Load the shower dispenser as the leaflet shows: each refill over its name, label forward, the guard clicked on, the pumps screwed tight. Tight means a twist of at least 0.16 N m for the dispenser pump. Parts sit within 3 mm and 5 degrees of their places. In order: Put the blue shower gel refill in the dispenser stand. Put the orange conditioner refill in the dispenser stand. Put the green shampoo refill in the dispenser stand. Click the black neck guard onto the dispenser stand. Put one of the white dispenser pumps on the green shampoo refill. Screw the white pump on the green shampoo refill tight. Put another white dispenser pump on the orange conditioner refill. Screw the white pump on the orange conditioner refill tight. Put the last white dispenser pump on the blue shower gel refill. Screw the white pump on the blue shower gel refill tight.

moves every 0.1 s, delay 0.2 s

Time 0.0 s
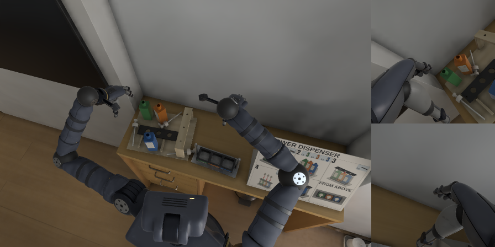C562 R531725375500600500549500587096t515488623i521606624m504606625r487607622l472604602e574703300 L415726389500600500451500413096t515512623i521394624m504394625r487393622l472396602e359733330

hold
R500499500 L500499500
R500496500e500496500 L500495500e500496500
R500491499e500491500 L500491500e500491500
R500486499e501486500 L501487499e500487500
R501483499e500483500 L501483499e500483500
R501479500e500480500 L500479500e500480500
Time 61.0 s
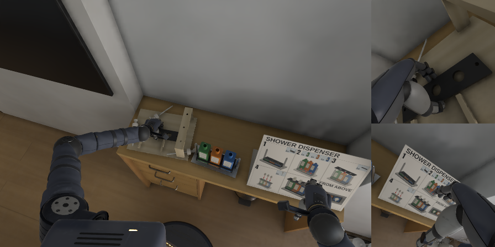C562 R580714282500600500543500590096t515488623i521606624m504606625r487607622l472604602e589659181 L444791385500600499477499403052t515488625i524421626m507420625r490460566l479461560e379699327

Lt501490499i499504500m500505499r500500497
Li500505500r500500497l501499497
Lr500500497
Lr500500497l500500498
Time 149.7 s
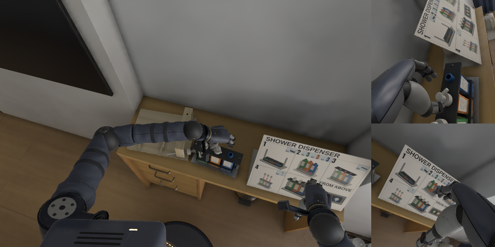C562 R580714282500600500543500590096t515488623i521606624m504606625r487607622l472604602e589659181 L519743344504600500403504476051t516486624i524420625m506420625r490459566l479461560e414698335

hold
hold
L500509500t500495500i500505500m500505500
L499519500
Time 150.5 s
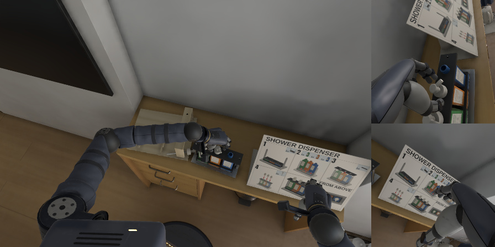C562 R580714282500600500543500590096t515488623i521606624m504606625r487607622l472604602e589659181 L518751344500600500403500476042t515482624i524425625m506425625r490459566l479461560e414699334

L500503500t500497500i500504500m500505500
L499501500500501500500t500496500i500504500m500505500
Li500504500m500505500
Lt500496500i500504500m501501499
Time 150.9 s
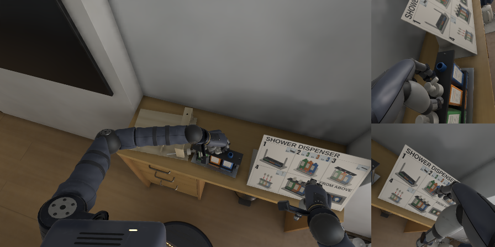C562 R580714282500600500543500590096t515488623i521606624m504606625r487607622l472604602e589659181 L518754344500600500403500476032t515478624i524431625m506432626r490459566l479461560e414701334

Lt500496500i500504500m501500499
L500500500500502500500t500499500i500505500
L500500500500508500500t500495499i499503499m500504499l500500499
L500500500500514500500t501480494i498509497m499511496r500500498l500500498
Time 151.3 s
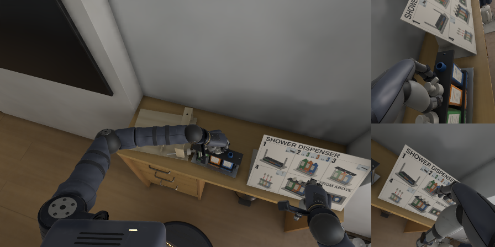C562 R580714282500600500543500590096t515488623i521606624m504606625r487607622l472604602e589659181 L518755344500600500403500477026t515475624i524435626m507433625r490459566l479461560e414701334

L499500500500517500500t502473491i498512496m499513495r500500497l500500497
L500499500500517500500l501500497
L500499500500518500500i499513496m500513496r500500497
L500499499500518500500t500472490i498515495m500514495r500500497l501499497
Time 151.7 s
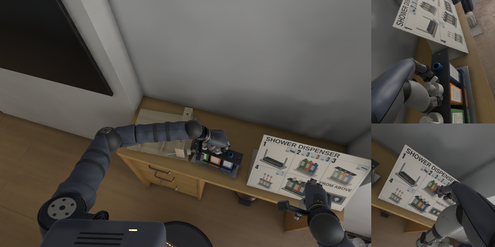C562 R580714282500600500543500590096t515488623i521606624m504606625r487607622l472604602e589659181 L518755344500600500400500497023t517473624i523436625m506435625r490459563l479461557e415699335

L500499499500518500500t499468488i498517494m500515494
L500499499500518500500t499465485i497518493m499517492r499500497l500500498
L499499500500518500500t498465485m499516493l500500498
L499499500500518500500r500499497
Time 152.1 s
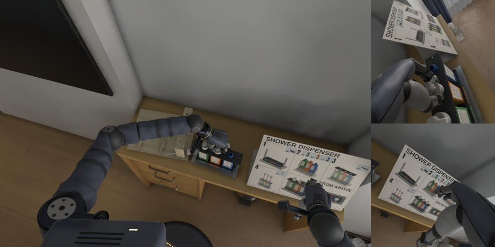C562 R580714282500600500543500590096t515488623i521606624m504606625r487607622l472604602e589659181 L518755344500600500403500523022t519473624i524436625m506436625r491459560l480460554e418697335

L500499500500518500500t496466485r500499498l500499498
L500499499500518500500
L500499499500518500500
L500499500500519501500t493466485i499519493r500499499l500499499
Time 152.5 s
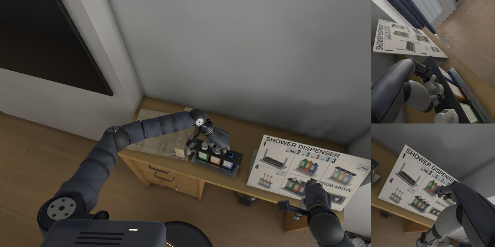C562 R580714282500600500543500590096t515488623i521606624m504606625r487607622l472604602e589659181 L518755344500600500410501544021t521472624i522436625m505437625r490459557l479460552e423697335

L500499500501519501500
L500499499501517500500t491466485r500499499
L499498499500511500500
Lt489466485i497517493r499499499
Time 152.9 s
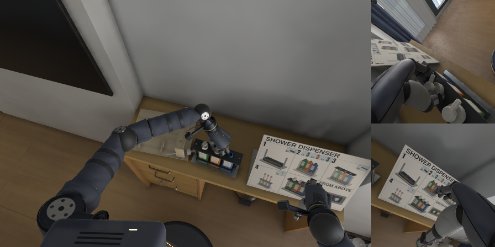C562 R580714282500600500543500590096t515488623i521606624m504606625r487607622l472604602e589659181 L518755344500600500425500566020t522472624i524436625m505437624r490458556l478459551e430696334

hold
hold
Lt487467485
hold
hold
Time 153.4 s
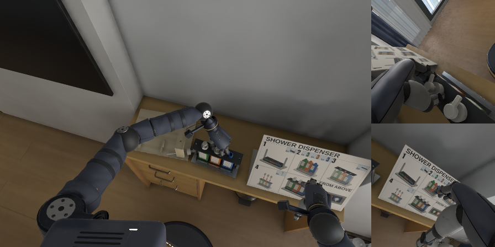C562 R580714282500600500543500590096t515488623i521606624m504606625r487607622l472604602e589659181 L518755344500600500431500572019t522471624i524436625m504437624r490457556l478459551e432696333

L500497499t486467485i497517494
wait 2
L500498499500501500500t495483495i499509497m501508497
L500498499500500500500t501500500i500501500m500501500e499496502
Lt500501500i500499500m500499500
L499498499t499502500i500497500m500497500
Lt498502500i500497500m500496500
Lt496507500i500492500m500491500r500501502l500501501
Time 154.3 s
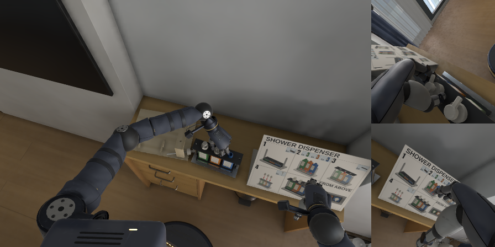C562 R580714282500600500543500590096t515488623i521606624m504606625r487607622l472604602e589659181 L518755344500600500430500572023t524474624i524435625m504436625r490457556l478459551e432695334

Lt494509500i500492500m501491500r500502506l500502505
Lt494506500r500501504
Lt496502500m502497500r501502504
Lr501502503l501500502
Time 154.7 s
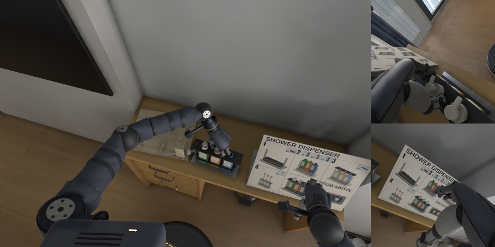C562 R580714282500600500543500590096t515488623i521606624m504606625r487607622l472604602e589659181 L518754344500600500431500572038t520480624i524427625m504428625r490459558l478460552e432695334

Lt499499500r500502503
Lt499499500r500500502l501500502
L499501500r500500502
L500502500l500500502
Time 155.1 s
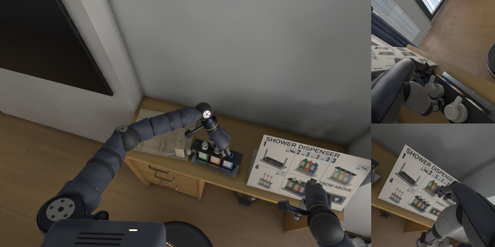C562 R580714282500600500543500590096t515488623i521606624m504606625r487607622l472604602e589659181 L518754344500600500431500572042t516482624i524425625m506425625r490461563l479461557e432695334

L500501501r500499501l500500502
Lr500499501
hold
hold
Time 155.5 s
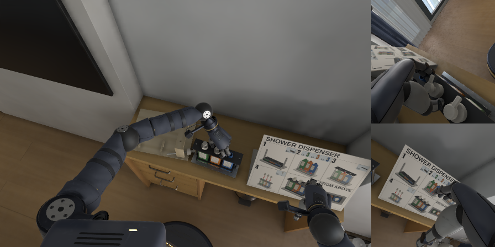C562 R580714282500600500543500590096t515488623i521606624m504606625r487607622l472604602e589659181 L518755344500600500431500572042t515482624i524425625m506425625r490460565l479461559e432695334

L500484500t500492500i500505500m500508500
L499467500t500490500m500510500
L494451500t500496500i500505500m500505500
L487446501500498500500t500497500i500505500m500503500
L476458503500484500500t500498500i500505500e459483512
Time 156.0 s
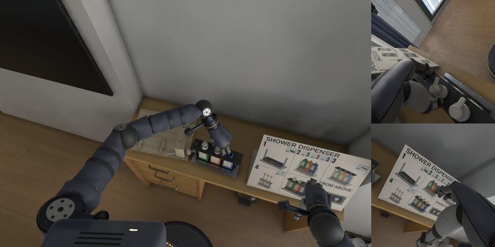C562 R580714282500600500543500590096t515488623i521606624m504606625r487607622l472604602e589659181 L518750344500600500431500572034t515478624i524428625m506429625r491460566l479461559e431692335

L467477504499468500500t500492498i499503499m500505499l500500499
L464491504499460500500t500499500i500502500m500501500l501500500
L467497504499459500500t500493498i499504499m500504499r500500499l500500499
L471499503499459500500t499502501i500500501m500499501r500500501l500500501
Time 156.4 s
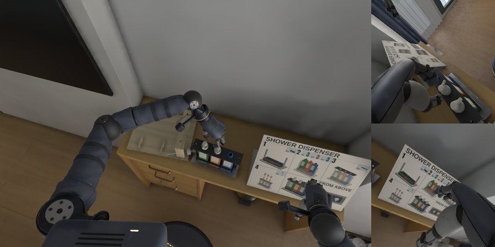C562 R580714282500600500543500590096t515488623i521606624m504606625r487607622l472604602e589659181 L509731346500600500416500554021t516471624i524434625m506435625r491460566l479461559e414686340

L474500502499458500500
L476500502499458500500t500504501
L476500503500458500500m500499500
L475500504500458500500
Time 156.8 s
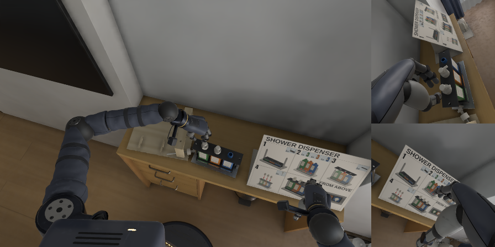C562 R580714282500600500543500590096t515488623i521606624m504606625r487607622l472604602e589659181 L497730347500600500400500504018t515469624i523436625m506436625r491460566l479461559e393685338

L475500504500458500500
L474500504500458500500
L474500503500458500500e500507497
L473500504499458500500e504506499
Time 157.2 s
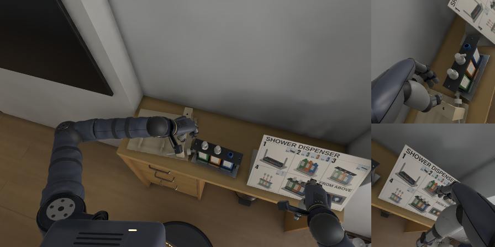C562 R580714282500600500543500590096t515488623i521606624m504606625r487607622l472604602e589659181 L485730349501600500421500439022t515472624i523435626m506435625r491460567l479461560e384687335

L471501504499458501500e506509499
L467504505499458501500e506510498
L465510504500461501500e502510496
L468528504500474501500
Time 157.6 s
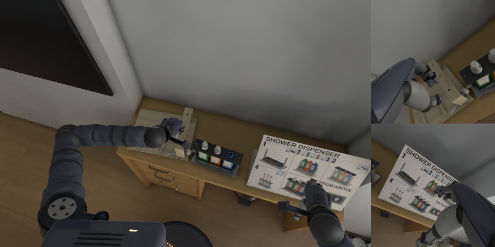C562 R580714282500600500543500590096t515488623i521606624m504606625r487607622l472604602e589659181 L474730351502600500471500404022t515472624i523435626m506435625r491460567l479461560e384691334

L474547503499488501500
L484561502
L494564501500500501500e498519487
L499564500e504519490
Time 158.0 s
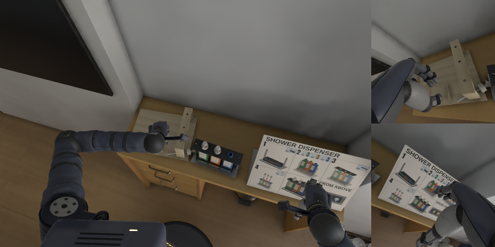C562 R580714282500600500543500590096t515488623i521606624m504606625r487607622l472604602e589659181 L462738353502600501509500400022t515472624i523435626m506435625r491460567l479461560e381696330

L501559500e507519490
L501546499e507516492
L500531499
L499516499
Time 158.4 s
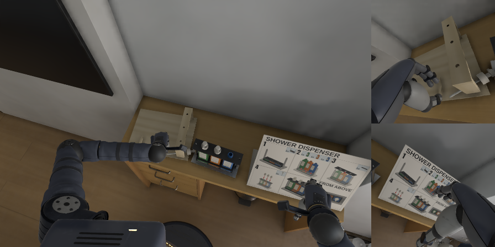C562 R580714282500600500543500590096t515488623i521606624m504606625r487607622l472604602e589659181 L459768354501600500509500400022t515472624i523435626m506435625r491460567l479461560e381704325

hold
L500500500
hold
hold
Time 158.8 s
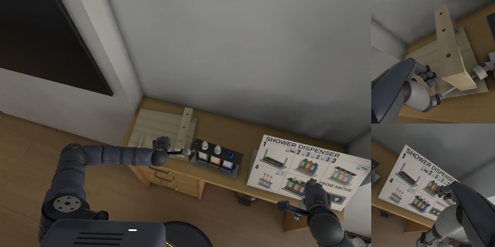C562 R580714282500600500543500590096t515488623i521606624m504606625r487607622l472604602e589659181 L459776354501600500509500400022t515472624i523435626m506435625r491460567l479461560e382707323

hold
L500505501
L500512501
L500518501
L501522500
L501522500
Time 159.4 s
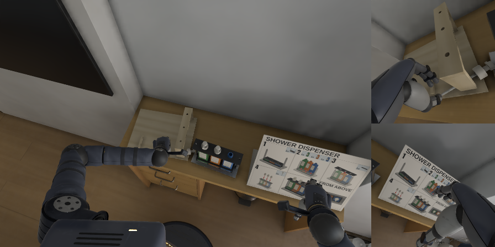C562 R580714282500600500543500590096t515488623i521606624m504606625r487607622l472604602e589659181 L459778354501600500509500400022t515472624i523435626m506435625r491460567l479461560e383708322

L500519500
L499514500
L500510500
L500505500500499500500
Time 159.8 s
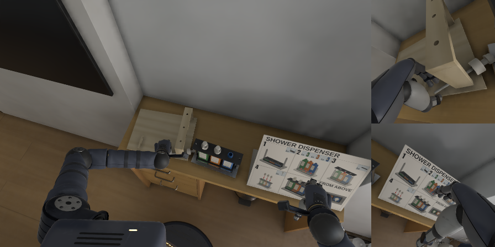C562 R580714282500600500543500590096t515488623i521606624m504606625r487607622l472604602e589659181 L459787354501600500509500400022t515472624i523435626m506435625r491460567l479461560e385712320

hold
hold
Lt500495501i500506500m500505500
L499499499
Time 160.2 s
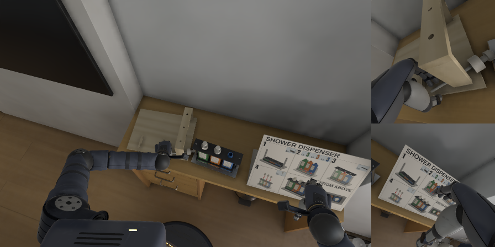C562 R580714282500600500543500590096t515488623i521606624m504606625r487607622l472604602e589659181 L459790354501600500510500401022t515472624i523435626m506435625r491460567l479461560e386713320

L499499499500501500500t500495500i500507500m500505500
L500500499t500493500i500507500m500506500
Li500507500m500505500
Lt500494499i500507499m500506499
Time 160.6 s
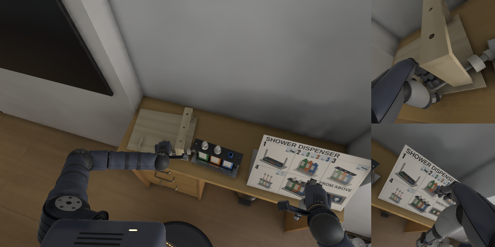C562 R580714282500600500543500590096t515488623i521606624m504606625r487607622l472604602e589659181 L459790354501600500510500400011t515467625i524441626m506440626r491460567l479461560e385713320

L500500500500499500500t500498499i500503499m500506500
Lt500494498i499505498m500501499r500500499e501498503
Lt501487496i498507497m500502498r500500498l500500498
Lt501481494i498509497m499504497r500500497
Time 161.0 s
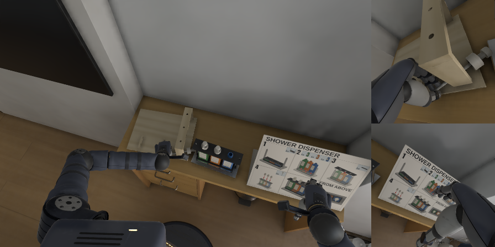C562 R580714282500600500543500590096t515488623i521606624m504606625r487607622l472604602e589659181 L459790354501600500510500401003t515464625i524446626m506447626r491460567l479461560e386713320

Lt502481494i498510497m499506497r500500497l501500497
Li497511496m499507497r500500497
Lt502483494r500500497l501499497
Lr500500497
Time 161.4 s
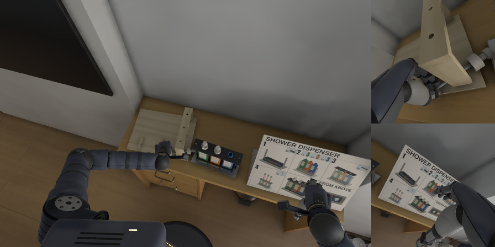C562 R580714282500600500543500590096t515488623i521606624m504606625r487607622l472604602e589659181 L459790354501600500510500401000t515461625i525446626m506445625r491460563l479461557e386712320

hold
Lr499500497l500500498
hold
hold
Lr500499498l500499498e498508490
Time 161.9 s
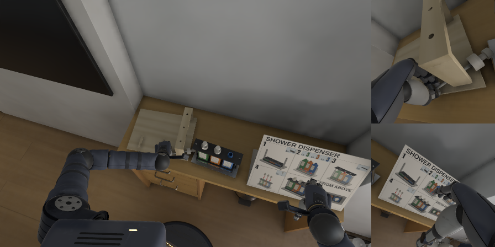C562 R580714282500600500543500590096t515488623i521606624m504606625r487607622l472604602e589659181 L459790354501600500510500401000t515461625i524446626m506446625r491460560l479460555e386712320

Le496517480
Le497521475
Lr500498499l500499499e499522474
Le501521473
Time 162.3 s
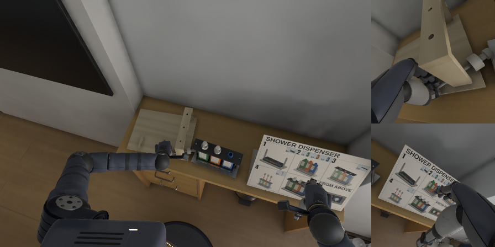C562 R580714282500600500543500590096t515488623i521606624m504606625r487607622l472604602e589659181 L459790354501600500510500401000t515461625i524446626m506446625r490459557l478459552e385716316

Le503521473
Le505520472
Le507520471
L501499500e510519470
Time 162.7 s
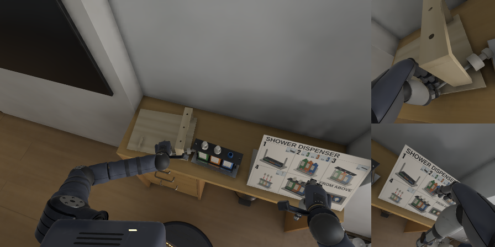C562 R580714282500600500543500590096t515488623i521606624m504606625r487607622l472604602e589659181 L459790354501600500510500401000t515461625i524446626m506446625r490458556l478458551e385724305

Le513518469
Le515517468
Le517515468
Le520514468
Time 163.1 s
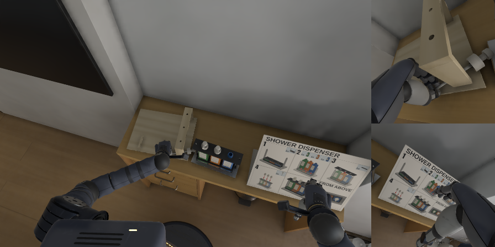C562 R580714282500600500543500590096t515488623i521606624m504606625r487607622l472604602e589659181 L459790354501600500510499401000t515461625i524446626m506446625r490458556l478458551e389733293

Le523513468
L500498499e521510473
L498491499501501500500e510504485
L492484501
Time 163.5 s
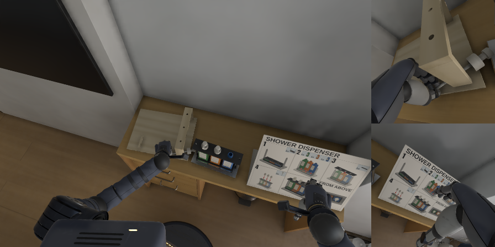C562 R580714282500600500543500590096t515488623i521606624m504606625r487607622l472604602e589659181 L459790354501600500510499401000t515461625i524446626m506446625r490458556l478458551e397739279

L477477505
L461475508500501500500
L449479512500503500500
L448487517500509500500
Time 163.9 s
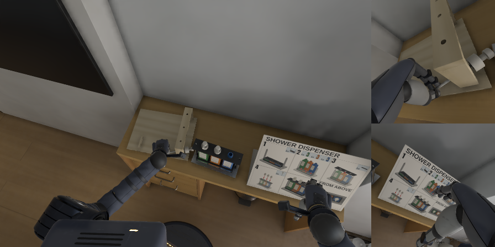C562 R580714282500600500543500590096t515488623i521606624m504606625r487607622l472604602e589659181 L455784355501600500509500400000t515461625i524446626m506446625r490458556l478458551e396739275

L458495524499524500500
L472501529499536501500t501483494r499499500
L482504531500541500500
L488506529500541500500
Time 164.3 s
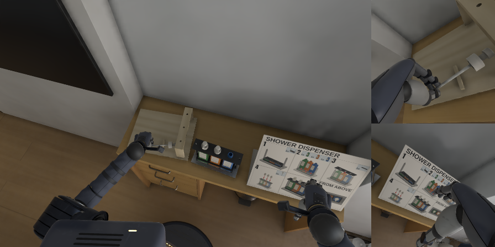C562 R580714282500600500543500590096t515488623i521606624m504606625r487607622l472604602e589659181 L437778361501600500499500400000t515461625i524446626m506446625r490458556l478458551e377732279

L490505527500538500500
L491505525500534499500
L491506524500532499500
L491508525500531500500
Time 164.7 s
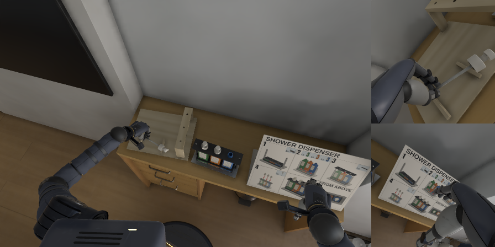C562 R580714282500600500543500590096t515488623i521606624m504606625r487607622l472604602e589659181 L430780375499600499438499422000t514461625i524446626m506446625r489457556l478458551e363716297

L491509525500530500500
L493511524500525499500
L495514521501519499500
L497515514501511500500
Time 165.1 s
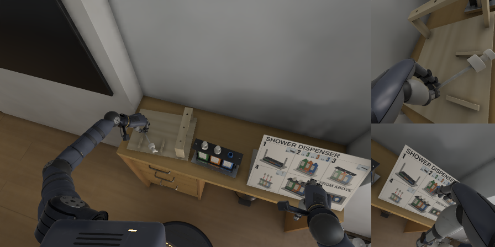C562 R580714282500600500543500590096t515488623i521606624m504606625r487607622l472604602e589659181 L426783385499600499410499457000t514461625i524446626m506446625r489457556l478458551e369711311

L498514507
L498508502
L499503500
hold
